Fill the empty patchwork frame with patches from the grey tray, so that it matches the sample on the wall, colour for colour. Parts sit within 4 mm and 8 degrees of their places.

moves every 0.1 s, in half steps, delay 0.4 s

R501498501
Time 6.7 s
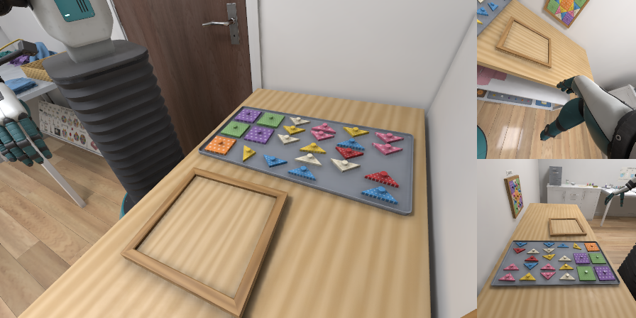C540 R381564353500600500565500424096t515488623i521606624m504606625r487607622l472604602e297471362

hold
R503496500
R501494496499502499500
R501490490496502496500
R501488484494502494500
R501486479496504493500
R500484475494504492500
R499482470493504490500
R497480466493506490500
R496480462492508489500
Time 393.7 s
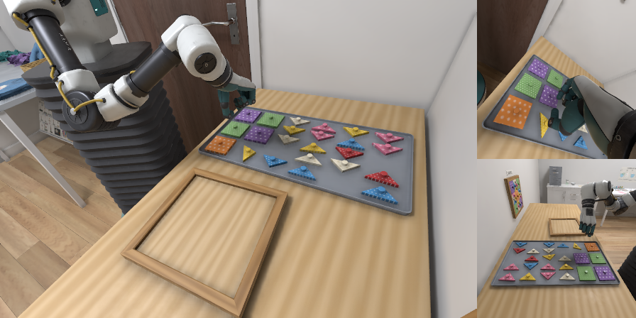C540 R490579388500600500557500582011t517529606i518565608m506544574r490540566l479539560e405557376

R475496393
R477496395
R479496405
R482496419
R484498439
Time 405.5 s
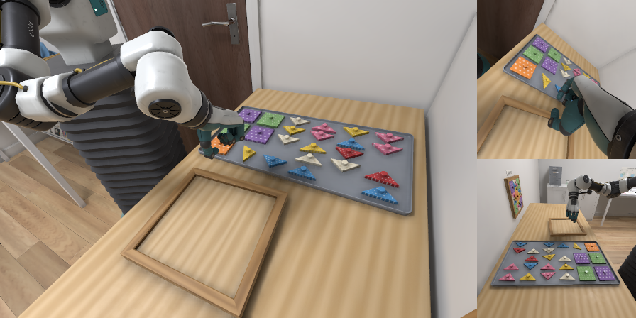C540 R482579349500600500557500582011t517529606i518565608m506544574r490540566l479539560e394536351

R496496493
hold
hold
hold
R504496530
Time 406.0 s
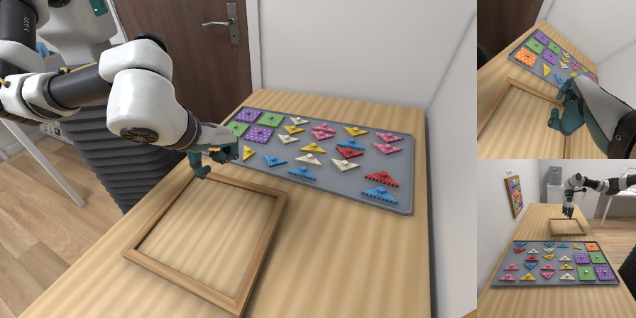C540 R479579337500600500557500582011t517529606i518565608m506544574r490540566l479539560e395532348

R511498559
R516500586
R518500600
R518500606
R521502609
R521504609
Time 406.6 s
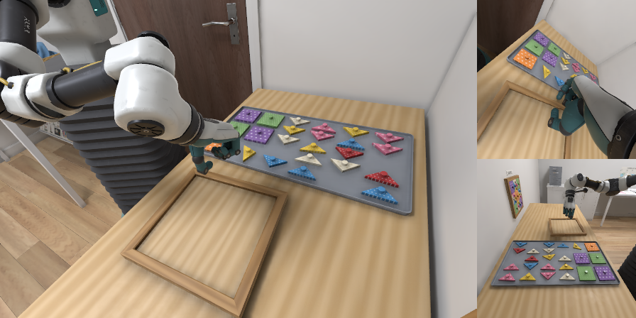C540 R480579342500600500557500582011t517529606i518565608m506544574r490540566l479539560e395533349

R523506607
R521508609
R521510609
R518512606
R520514607
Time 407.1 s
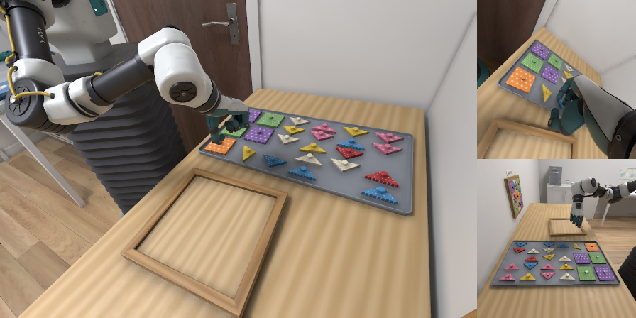C540 R486580368500600500557500582011t517529606i518565608m506544574r490540566l479539560e397545358

R520516605
R520520607
R520524605
R520528605
R518532600
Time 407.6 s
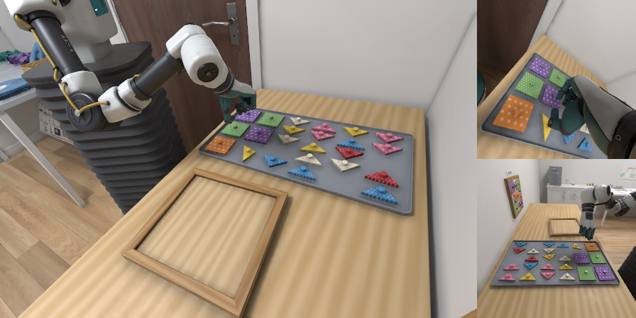C540 R491584395500600500557500582011t517529606i518565608m506544574r490540566l479539560e405560381

R517540596
R514546582
R511546562
R506542537
R501536521
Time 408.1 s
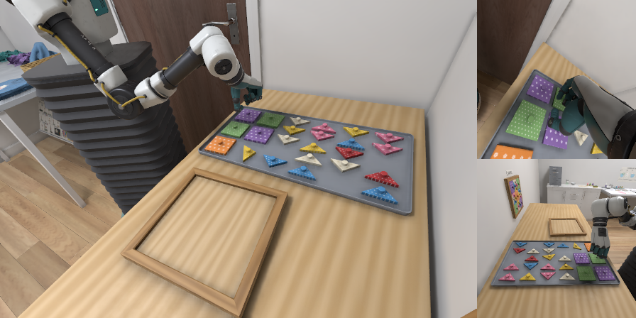C540 R497591421500600500557500582011t517529606i518565608m506544574r490540566l479539560e411567411

R499520510
hold
hold
hold
R499494501
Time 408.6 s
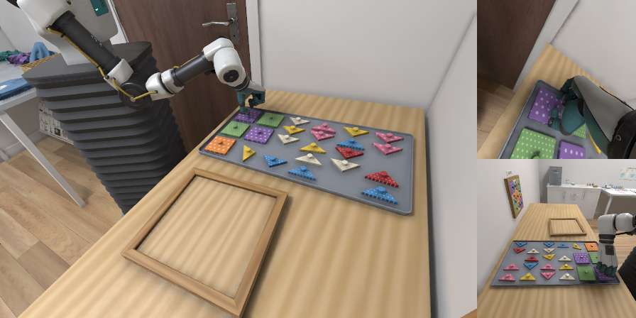C540 R499602434500600500557500582011t517529606i518565608m506544574r490540566l479539560e412567425

R499486501
R499466501
R500444500
R499430496
R494424486
R490422465
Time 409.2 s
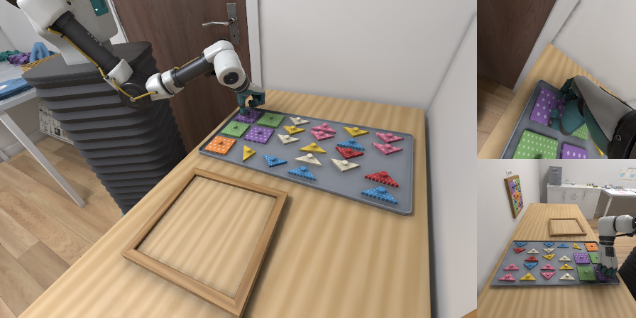C540 R499603435500600500557500582011t517529606i518565608m506544574r490540566l479539560e411567425

R487424439
R482444417
R477464401
R475484395
R475492395
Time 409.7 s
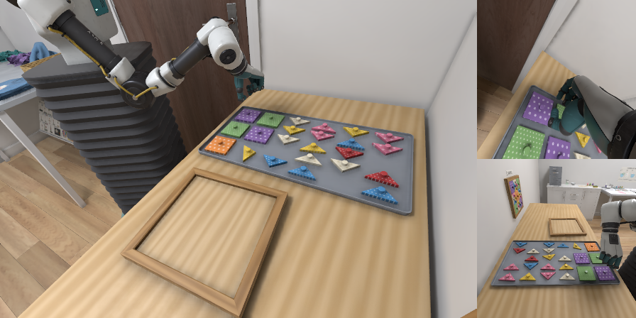C540 R499587432500600500557500582011t517529606i518565608m506544574r490540566l479539560e415566423

R476498394
R476496394
R476498394
R476496391
R476496391
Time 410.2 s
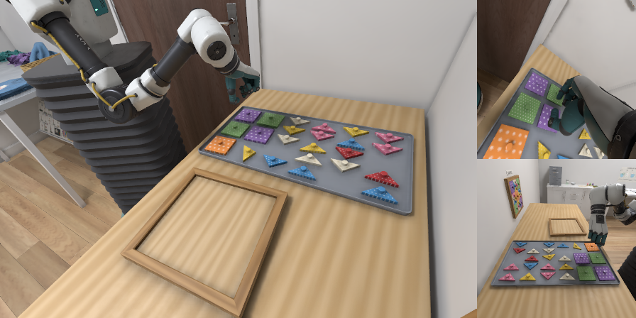C540 R494579407500600500557500582011t517529606i518565608m506544574r490540566l479539560e411563394

R476496394
R476498394
R475496393
R476496394
R476496394
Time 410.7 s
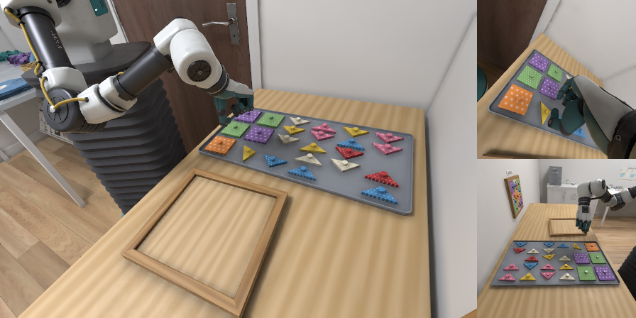C540 R488579379500600500557500582011t517529606i518565608m506544574r490540566l479539560e400551365

R479496405
R482496419
R486496441
R489498458
R493498479
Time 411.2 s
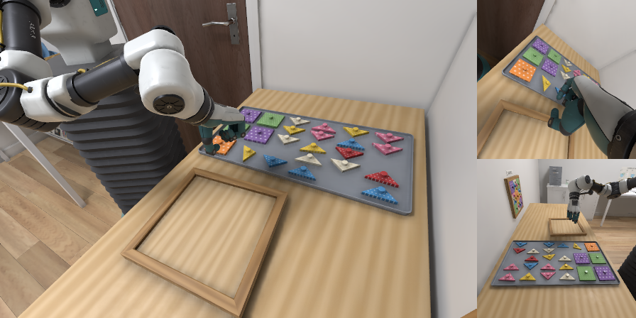C540 R482579352500600500557500582011t517529606i518565608m506544574r490540566l479539560e394536351

hold
hold
hold
R504496530
R510496558
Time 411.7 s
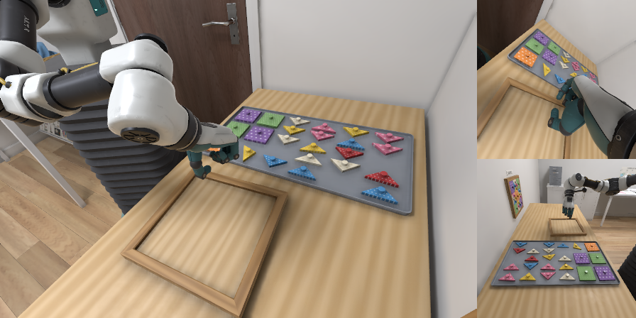C540 R479579337500600500557500582011t517529606i518565608m506544574r490540566l479539560e396532348

R516498586
R518500600
R521502609
R521502609
R520504607
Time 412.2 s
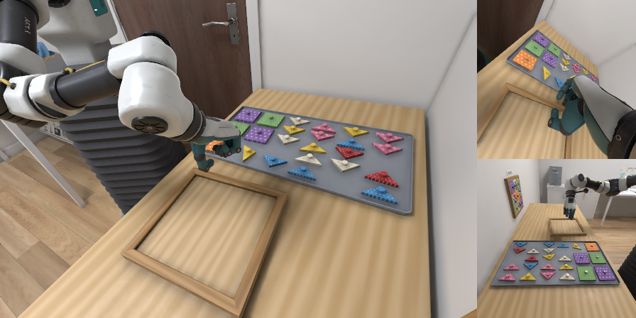C540 R481579344500600500557500582011t517529606i518565608m506544574r490540566l479539560e395533349

R521506609
R521508609
R520508607
R520512610
R520514607
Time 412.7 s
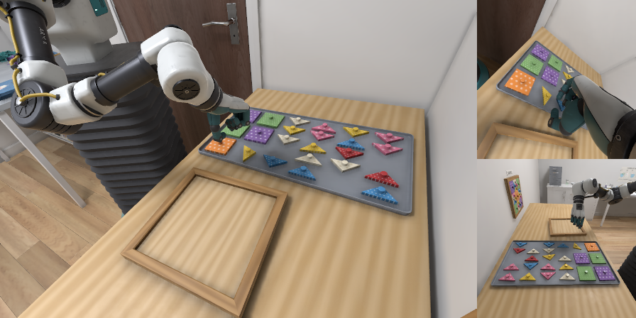C540 R486580371500600500557500582011t517529606i518565608m506544574r490540566l479539560e397545358

R520518607
R520520605
R521522603
R520528605
R518534603
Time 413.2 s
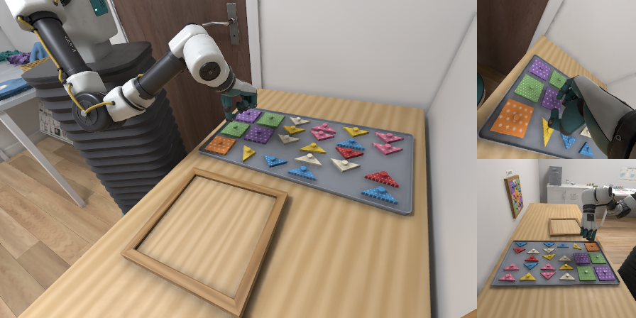C540 R492584398500600500557500582011t517529606i518565608m506544574r490540566l479539560e405561381

R517540596
R516544581
R510546561
R506542540
R501534521
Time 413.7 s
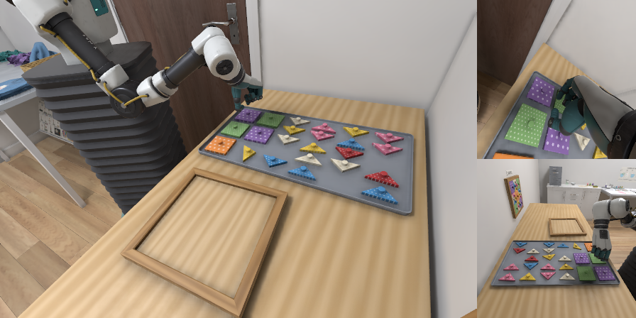C540 R497592423500600500557500582011t517529606i518565608m506544574r490540566l479539560e411567411

R500518508
hold
R499498501
hold
hold
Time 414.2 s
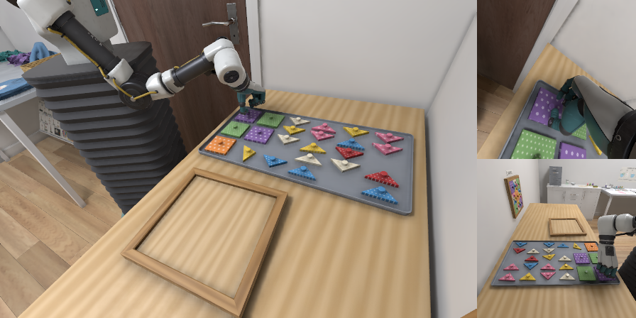C540 R499603435500600500557500582011t517529606i518565608m506544574r490540566l479539560e412567425

R499494501
R499486501
R499464501
R499444501
R499430496
R494426486
R492422463
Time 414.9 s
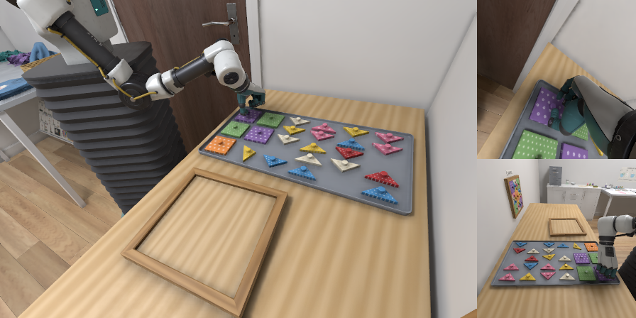C540 R499603435500600500557500582011t517529606i518565608m506544574r490540566l479539560e411567425

R486424441
R482442417
R476466402
R475484395
R475492395
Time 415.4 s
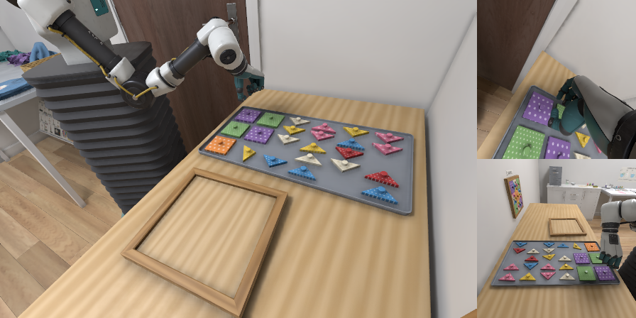C540 R499587432500600500557500582011t517529606i518565608m506544574r490540566l479539560e415566423

R476496394
R476498394
R476498394
R477498393
R476496394
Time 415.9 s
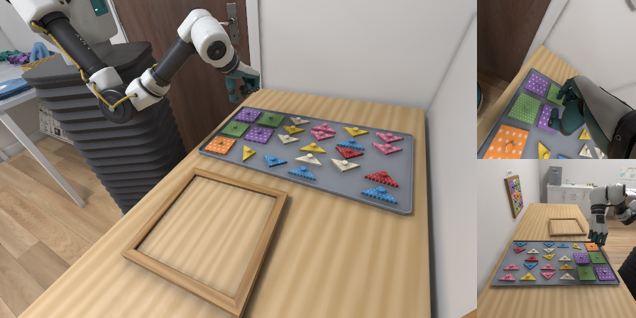C540 R494579407500600500557500582011t517529606i518565608m506544574r490540566l479539560e411563394

R476496394
R475496393
R476496394
R476498394
R476496394
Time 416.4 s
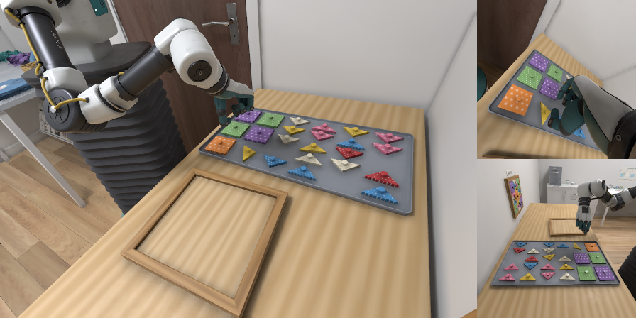C540 R488579380500600500557500582011t517529606i518565608m506544574r490540566l479539560e400551366

R479496405
R483496421
R484496439
R487496459
R493496479
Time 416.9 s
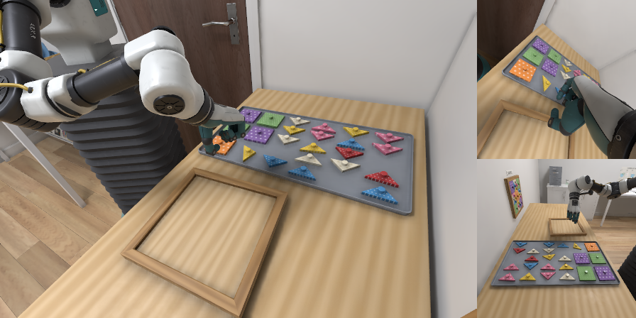C540 R482579352500600500557500582011t517529606i518565608m506544574r490540566l479539560e394536351

hold
hold
hold
R504496530
R510498558
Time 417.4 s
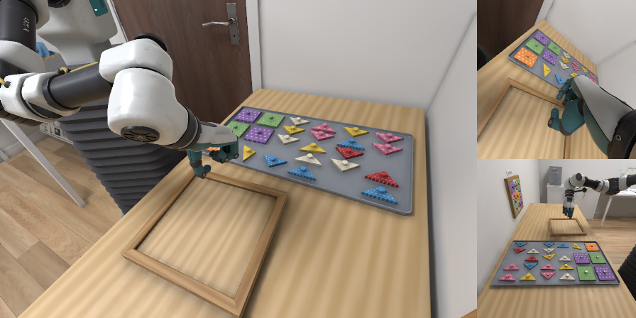C540 R479579337500600500557500582011t517529606i518565608m506544574r490540566l479539560e395532348

R516500586
R517500599
R520500607
R521502609
R521504609
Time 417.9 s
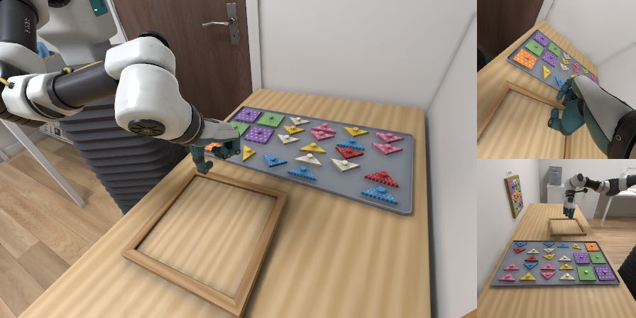C540 R480579342500600500557500582011t517529606i518565608m506544574r490540566l479539560e395533349

R520506607
R521508609
R521510609
R521512609
R520514605
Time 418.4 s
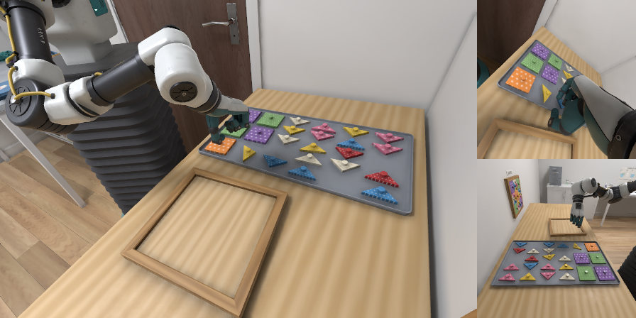C540 R486580368500600500557500582011t517529606i518565608m506544574r490540566l479539560e397545358

R520516607
R520518605
R520524605
R518530603
R518534603
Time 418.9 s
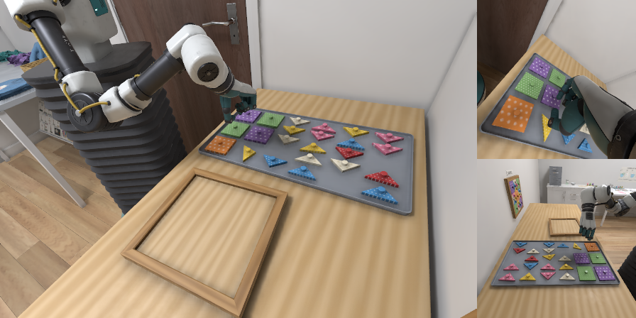C540 R491584395500600500557500582011t517529606i518565608m506544574r490540566l479539560e405561382

R518538598
R514544582
R510546561
R506544540
R503534520
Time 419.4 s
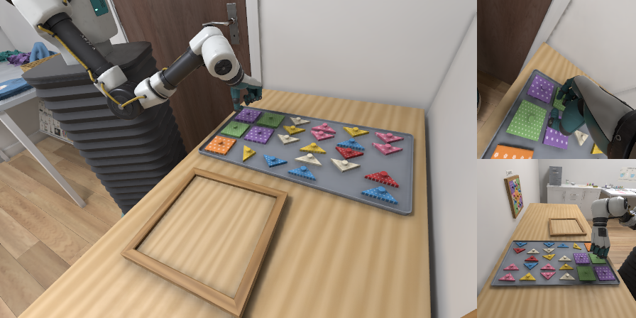C540 R497591421500600500557500582011t517529606i518565608m506544574r490540566l479539560e411567411

R500520508
R499506504
hold
hold
hold
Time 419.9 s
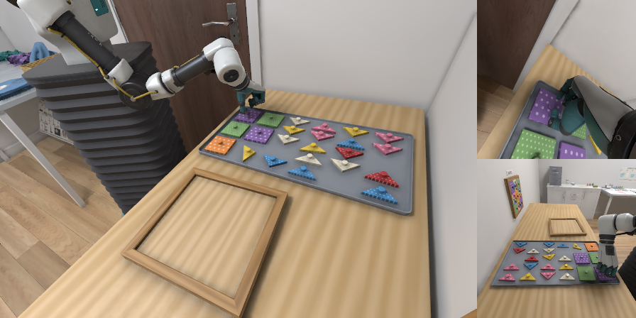C540 R499602435500600500557500582011t517529606i518565608m506544574r490540566l479539560e412567425

R499494501
R499486501
R499466501
R499444501
R497430494
R494424486
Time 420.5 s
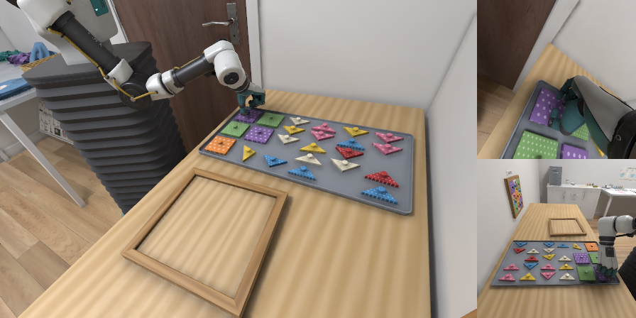C540 R499603435500600500557500582011t517529606i518565608m506544574r490540566l479539560e411567426

R492422463
R486424441
R480444415
R477464401
R476484397
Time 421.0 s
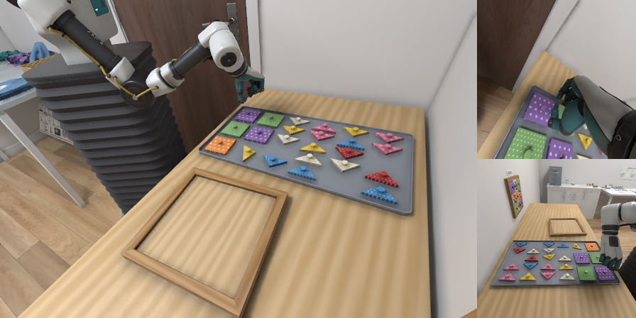C540 R499589433500600500557500582011t517529606i518565608m506544574r490540566l479539560e414566425

R476492397
R476496394
R476496394
R475498393
R476498394
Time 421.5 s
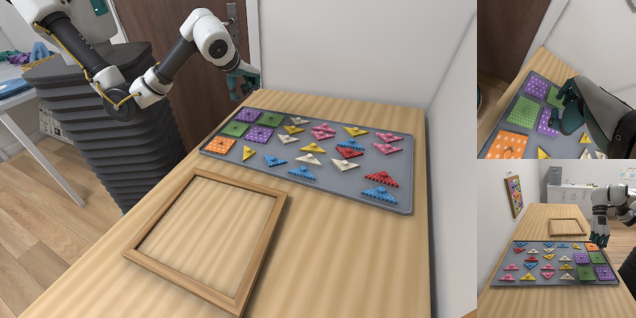C540 R494579410500600500557500582011t517529606i518565608m506544574r490540566l479539560e413564401

R476496391
R476496394
R476496394
R476498394
R476498394
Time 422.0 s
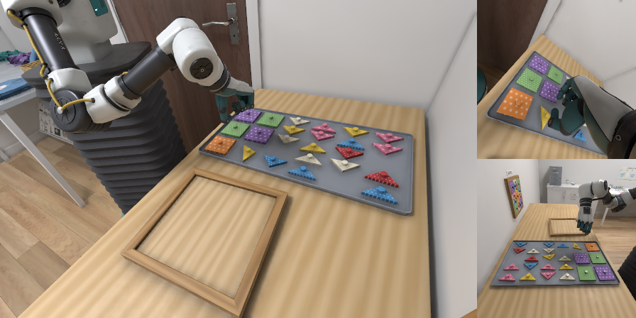C540 R489579383500600500557500582011t517529606i518565608m506544574r490540566l479539560e402554370

R476496397
R477496404
R482496419
R484496439
R489496458
